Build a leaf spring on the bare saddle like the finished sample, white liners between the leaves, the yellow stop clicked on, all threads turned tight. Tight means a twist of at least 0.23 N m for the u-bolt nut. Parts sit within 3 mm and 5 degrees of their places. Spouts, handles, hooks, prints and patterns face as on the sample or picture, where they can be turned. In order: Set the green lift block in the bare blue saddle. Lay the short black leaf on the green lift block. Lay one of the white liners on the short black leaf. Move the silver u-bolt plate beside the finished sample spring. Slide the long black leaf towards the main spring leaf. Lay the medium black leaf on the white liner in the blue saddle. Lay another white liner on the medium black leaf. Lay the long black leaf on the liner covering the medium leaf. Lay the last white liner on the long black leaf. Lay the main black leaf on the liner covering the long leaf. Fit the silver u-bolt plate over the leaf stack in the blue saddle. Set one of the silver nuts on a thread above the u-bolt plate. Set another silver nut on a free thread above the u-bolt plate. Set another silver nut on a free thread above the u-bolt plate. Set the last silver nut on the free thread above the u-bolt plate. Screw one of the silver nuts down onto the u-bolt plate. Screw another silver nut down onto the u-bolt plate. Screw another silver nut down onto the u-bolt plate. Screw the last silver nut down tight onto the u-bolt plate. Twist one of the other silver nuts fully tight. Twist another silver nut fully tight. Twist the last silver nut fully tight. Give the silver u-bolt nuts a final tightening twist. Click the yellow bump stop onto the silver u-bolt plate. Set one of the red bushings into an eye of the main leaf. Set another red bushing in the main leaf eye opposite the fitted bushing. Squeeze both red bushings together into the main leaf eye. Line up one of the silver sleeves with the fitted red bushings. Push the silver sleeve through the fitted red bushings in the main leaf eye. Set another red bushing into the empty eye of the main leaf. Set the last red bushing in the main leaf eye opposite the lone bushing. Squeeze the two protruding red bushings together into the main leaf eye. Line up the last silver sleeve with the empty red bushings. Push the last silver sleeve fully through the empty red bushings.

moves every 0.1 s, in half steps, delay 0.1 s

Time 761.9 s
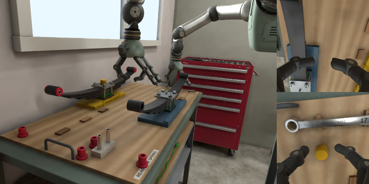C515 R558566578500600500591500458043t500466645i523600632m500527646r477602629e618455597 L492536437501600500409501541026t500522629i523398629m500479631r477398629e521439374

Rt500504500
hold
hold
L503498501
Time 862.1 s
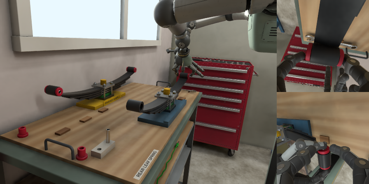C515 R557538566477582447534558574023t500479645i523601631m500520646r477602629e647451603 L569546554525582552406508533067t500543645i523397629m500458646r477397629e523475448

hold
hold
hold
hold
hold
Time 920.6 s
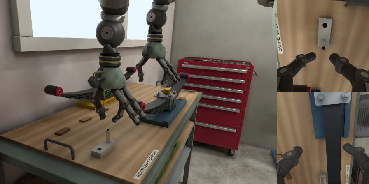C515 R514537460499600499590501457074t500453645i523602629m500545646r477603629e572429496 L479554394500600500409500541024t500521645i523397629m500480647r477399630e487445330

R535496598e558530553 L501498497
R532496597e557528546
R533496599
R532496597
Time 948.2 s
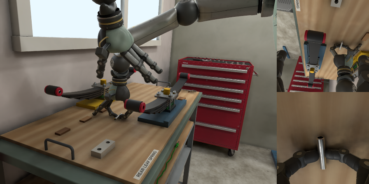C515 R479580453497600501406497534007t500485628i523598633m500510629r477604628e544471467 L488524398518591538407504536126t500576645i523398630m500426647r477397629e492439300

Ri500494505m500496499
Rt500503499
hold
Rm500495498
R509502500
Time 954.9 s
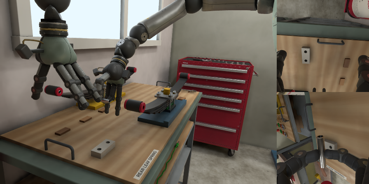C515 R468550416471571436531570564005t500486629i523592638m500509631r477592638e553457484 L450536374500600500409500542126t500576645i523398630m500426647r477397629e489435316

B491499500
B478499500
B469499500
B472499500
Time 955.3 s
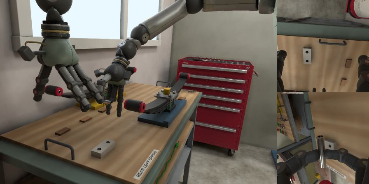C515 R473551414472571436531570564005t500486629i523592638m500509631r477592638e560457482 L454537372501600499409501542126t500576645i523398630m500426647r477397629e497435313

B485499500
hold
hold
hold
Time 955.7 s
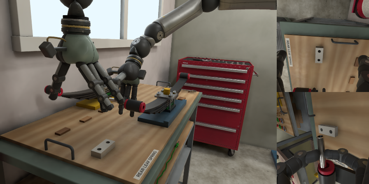C515 R481548411471571436530570565005t500486629i523592638m500509631r477592638e564457480 L463534368499600500409499542126t500576645i523398630m500426647r477397629e501435312

hold
hold
hold
hold
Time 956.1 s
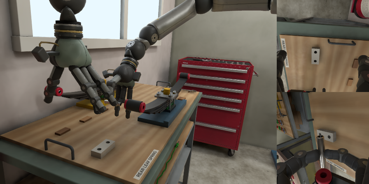C515 R479549412471571436531570564005t500486629i523592638m500509631r477592638e564457480 L461535369500600500409500542126t500576645i523398630m500426647r477397629e500435312

hold
hold
R504498500 L513496514509498496500
R514496496 L532490525520498491500
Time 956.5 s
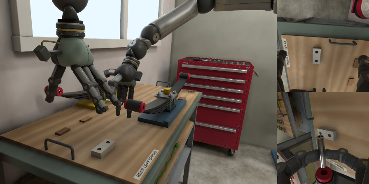C515 R479550412471571436531570564005t500486629i523592638m500509631r477592638e564457480 L461536370501600500409501542126t500576645i523398630m500426647r477397629e500436311

R514494493 L546486538531498486500
R513496494 L558484553541496479500
L565486563548494475500
L567488568550494474500
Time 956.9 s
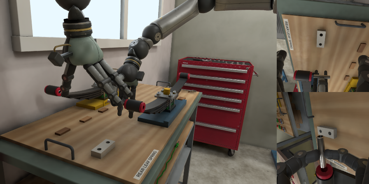C515 R481549411471571436531570564005t500486629i523592638m500509631r477592638e564457481 L471533380513596526408502539126t500576645i523398630m500426647r477397629e501442298

L564492567548494475500
L558498563541496479500
L545514554526498485500e497540493
L534528544514498493500e494530511
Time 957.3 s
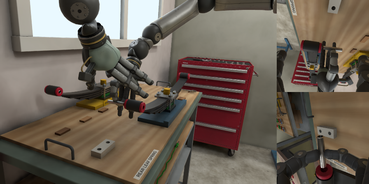C515 R481550411471571436531570564005t500486629i523592638m500509631r477592638e564457481 L484532394526580554407505537126t500576645i523398630m500426647r477397629e502452291

L522528532e493524519
L513520518502500499500e492514517
hold
hold
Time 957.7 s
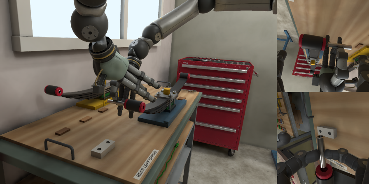C515 R481549411471571436531570564005t500486629i523592638m500509631r477592638e564456481 L488537400528577558407506537126t500576645i523398630m500426647r477397629e501455293

L502500499
hold
L503498501
R505498502499502503500
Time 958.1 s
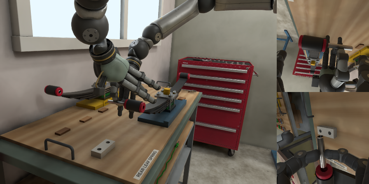C515 R481550411471571436531570564005t500486629i523592638m500509631r477592638e564457481 L488537400528577558407506537126t500576645i523398630m500426647r477397629e501455293

R510496502497502504500
R513496500
R512496497
R507498497
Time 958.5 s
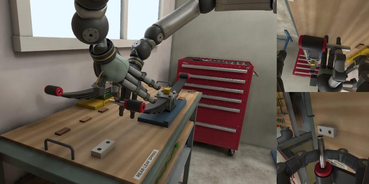C515 R482549411470570435530571563005t500486629i523592638m500509631r477592638e566457483 L488537400528577558407506537126t500576645i523398630m500426647r477397629e501455293

R505498497
hold
hold
hold
R504498500 L506508508
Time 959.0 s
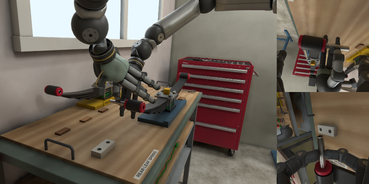C515 R483549411470570435530571563005t500486629i523592638m500509631r477592638e566457483 L488537400528577558407506537126t500576645i523398630m500426647r477397629e501455293

L508518518501502502500
L509526524
L509528524501502502500
L512524521
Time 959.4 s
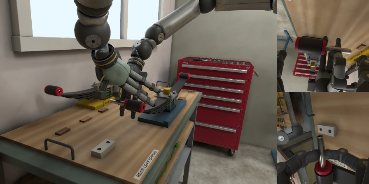C515 R483549411470570435530571563005t500486629i523592638m500509631r477592638e566457483 L489542404528577558408505538126t500576645i523398630m500426647r477397629e499458298

L512518516t500498500m500502500
L510512511t500495500m500505500
L505508506501500502500
Lt500497499m500504499
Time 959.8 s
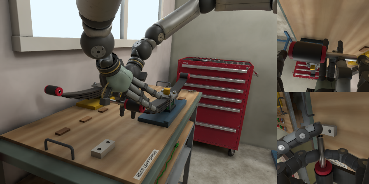C515 R483549411470570435530571563005t500486629i523592638m500509631r477592638e566457483 L491546407528577558408505538125t500572646i523398630m500430647r477397629e499461300

Lt500497499m500504499
Lt500496500m500503500
Lt500494502i500500499m500511503r500501501
Lt500484504i500503502m500526504r500504504
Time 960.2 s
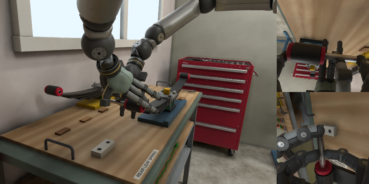C515 R483549411470570435530571563005t500486629i523592638m500509631r477592638e566457483 L491547408528577558408504539118t500570645i523399631m500434647r477397629e499461300

Lt500479505i500506505m500533503r500506505
Lt500481504i500506505m500529503r500507506
L504498500t500481503i500505504m500529502r500506505
Lt500482503i500504503m500527502r500506505
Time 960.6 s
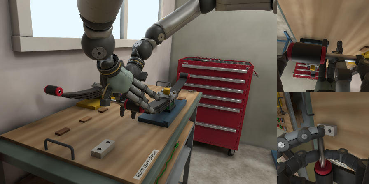C515 R483549411470570435530571563005t500486629i523592638m500509631r477592638e566457483 L491546408528577558408504539114t500568646i523407637m500437648r477404635e499461300

Lt500484503m500524502r500507505
Lt500500499i500489491m500497499r500492493
hold
Rt500501499m500497498 Lt500499499m500497499
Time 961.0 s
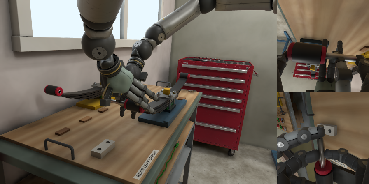C515 R483549410470570435530571563005t500486629i523592638m500509631r477592638e566457483 L491546408528577558408504539116t500569645i523405635m500435647r477405635e499461300

Rt500500499m500499500 Li500496496m500498499r500495496
Rt500499500m500501500 Lt500497500i500498498m500500499
Li500498498
Rt500499500m500502500 Lt500497500i500496496m500501500
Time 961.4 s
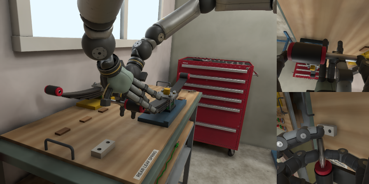C515 R483549411470570435530571563008t500485629i523592638m500511631r477592638e566457483 L491546408528577558408504539117t500569644i523400631m500434646r477397629e499461300

Rt500498500m500502500 Lt500496501
Rt500494500i500501499m500506500r500501499
Rt500491500i500506496m500509500r500506496
Rt500494500i500507494r500508494
Rt500498500i500507494r500508493
Rr500506495 Lt500496502
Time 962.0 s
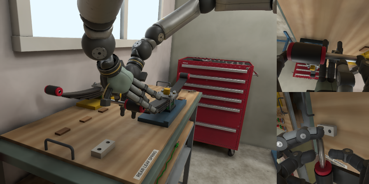C515 R483549411470570435530571563023t500478629i523596635m500519631r477597634e566457483 L491546408528577558408504539117t500568644i523400631m500434646r477397629e499461300

Rr500504496
R506492504 Lt500495502
R511482515
R514472525r500501499 Li500498498m500506501
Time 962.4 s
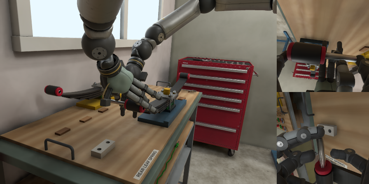C515 R483548411470570435530571563023t500478629i523595635m500520631r477601630e567455484 L491546408528577558408504539117t500568645i523400631m500434646r477397629e499461300

R518468529 L506498499t500493502i500501500m500513503r500503502
R516470525 L508498498t500485503i500502502m500524503r500505504
R513478518 L508498498t500473503i500503503m500538501r500506505
R507488510 L507498497499498498500t500467503i500504503m500545499r500506505
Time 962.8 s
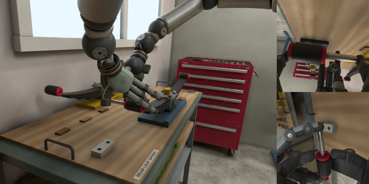C515 R486542417470570435530571563023t500478629i523595635m500520631r477602629e572451489 L491546407528577558408504539114t500569645i523403634m500438647r477401632e499461300

R504494503 L509498496t500454500i500505503m500562491r500506505
L512500497t500461501i500507505m500553495r500507505
L510500498t500456500i500507504m500560490r500507505
L508500498t500465501i500507504m500549494r500507504
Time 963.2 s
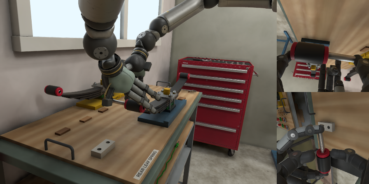C515 R486541418470570435530571563023t500478629i523595635m500520631r477602629e572451489 L492546407528577558408504538102t500563646i523409639m500443648r477408638e499461299

L508500498499498498500t500460499i500506504m500557489r500507504
L506500499t500468500i500507504m500546494r500507504
L508500498499496498500t500462498m500554489r500507503
L508498498t500470500i500503501m500544494r500507503
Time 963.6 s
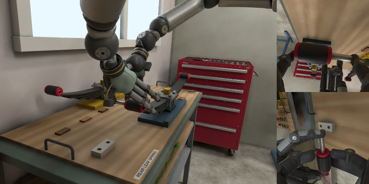C515 R486541418470570435530571563023t500478629i523595635m500520631r477602629e572451489 L493546406528577558408505538094t500558647i523418644m500447648r477416643e499461298

L508498498t500463498i500501500m500553489r500504502
L508498498t500471500i500503501m500542494r500506502
L508498498t500465498m500551489r500504501
L510498498499496498500t500472499i500504502m500541493r500504502
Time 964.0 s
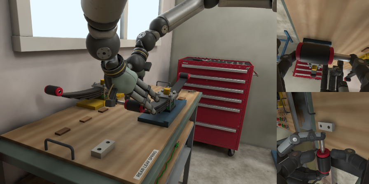C515 R486541418470570435530571563023t500478629i523595635m500520631r477602629e572451489 L494546406528577558407506538088t500556647i523421645m500451649r477424646e499461297

Lt500465498i500503501m500549489r500500501
L510498498t500471500i500503501m500539494r500502501
L511498499499498498500t500464498i500501500m500547489r500500499
L510498498t500471499i500502501m500536494r500501500
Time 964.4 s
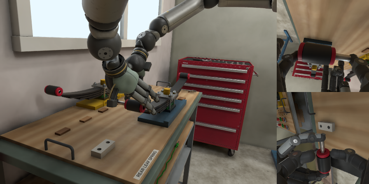C515 R486541418470570435530571563023t500478629i523595635m500520631r477602629e572451489 L495546406528577558407506537085t500557647i523425646m500454649r477426647e500461297

L512500497499496498500t500464497i500500499m500545489r500498499
L513500499t500471499i500502501m500535494r500501500
L514498498t500464497i500499500m500544489r500499500
L514498496498498496500t500471499i500501501m500533494r500501501
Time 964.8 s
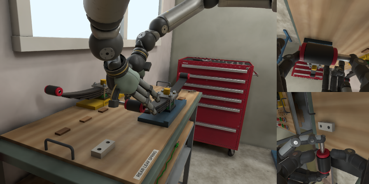C515 R486541418470570435530571563023t500478629i523595635m500520631r477602629e572451489 L495546405527577558407506535082t500556647i523426647m500457649r477426646e500461296

L514498498498496496500t500464497i500499500m500541490r500499500
L514498498498496496500t500462497i500498499m500542489r500499499
Lt500461496m500543488r500498499
L512498497t500468498i500501500m500532493r500501500
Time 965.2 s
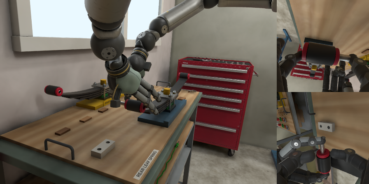C515 R486541418470570435530571563023t500478629i523595635m500520631r477602629e572451489 L496546405528577558406508534076t500554647i523425646m500461649r477425646e500461295

Lt500466497i500501500m500536490r500500501
Lt500465496i500499500m500539489r500499500
Lt500453488i500498499m500550475r500498499
Lt500450484i500498499
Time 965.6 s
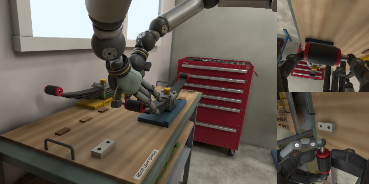C515 R486541418470570435530571563023t500478629i523595635m500520631r477602629e572451489 L497546405528577558406508534069t500550647i523424646m500463648r477424646e500461295

Lt500453485m500549476
L502496499499496498500t500460487
Lt500464489m500548477r500499500
hold
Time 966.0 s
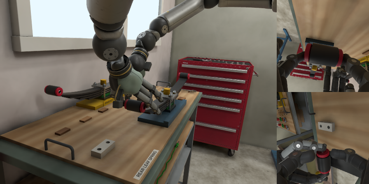C515 R486541418470570435530571563023t500478629i523595635m500520631r477602629e572451489 L497546405528577558406509533059t500541646i523423645m500465647r477423645e500461295

Lt500465489
Lt500466490m500546479
Lt500467491m500544481
Lt500468491m500543482
Lt500469491m500542482
Li500499500m500541483
Lt500470492
hold
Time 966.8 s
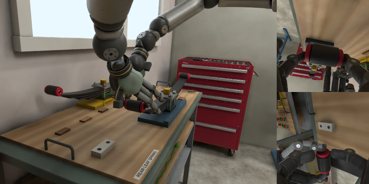C515 R486541418470570435530571563023t500478629i523595635m500520631r477602629e572451489 L498546405528577558406509533059t500541646i523422645m500465647r477422645e500462295

hold
hold
hold
hold
hold
Lt500469492
hold
hold
hold
hold
hold
hold
hold
hold
Lt500470492m500540484
hold
hold
hold
Lm500541483
Lt500469492
hold
Lt500470492
Lm500540484
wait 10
Lt500471492
hold
Lm500539484
hold
hold
hold
hold
hold
Lt500476495m500534488
Lt500490499m500515497
Lt500501500m500500501
Lm500499500
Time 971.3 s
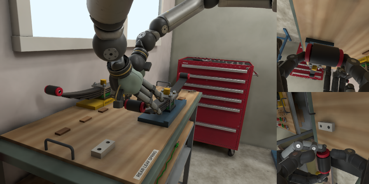C515 R486541418470570435530571563023t500478629i523595635m500520631r477602629e572451489 L498546405528577558406509533059t500541645i523422645m500465647r477422645e500461295

hold
Lt500501500m500500499
Lt500502500m500499499
Lt500508501i500494497m500493500r500494497
Lt500513500i500486492m500489500r500486492
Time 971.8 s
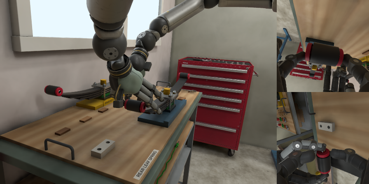C515 R486541418470570435530571563023t500478629i523595635m500520631r477602629e572451489 L498546405528577558406509533066t500545646i523421645m500461647r477421645e500461295

Li500483490m500489500r500481488
Lt500507499i500485490r500483489
Li500488491m500497500r500489492
Lt500500499r500493495
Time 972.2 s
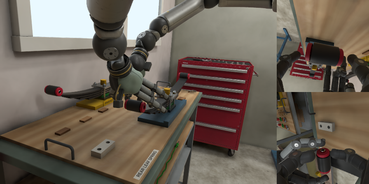C515 R486541418470570435530571563023t500478629i523595635m500520631r477602629e572451489 L498546405528577558406509533088t500556645i523403634m500451647r477401632e500461295

Li500495496
Lt500498500r500497497
Lt500497500i500499499
L504498500t500497500
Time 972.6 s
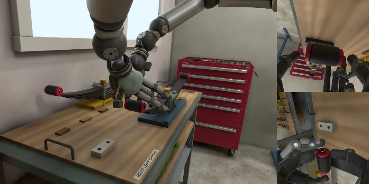C515 R486541418470570435530571563023t500478629i523595635m500520631r477602629e572451489 L498546405528577558406509533087t500555645i523398629m500451647r477398630e500461295

Lt500498500
L503500501t500496500m500504500
L503500501t500493500i500498498m500508500
Lt500490500m500510500
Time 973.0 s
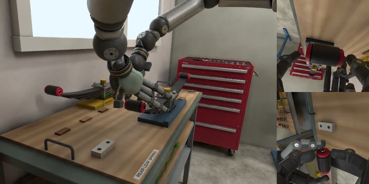C515 R486541418470570435530571563023t500478629i523595635m500520631r477602629e572451489 L498546405528577558406509533079t500550645i523400632m500454647r477397629e500462295

Lt500490500m500510500
Lt500492500m500505500
Lt500494500m500504500
Lt500499500i500498498m500510498r500501501
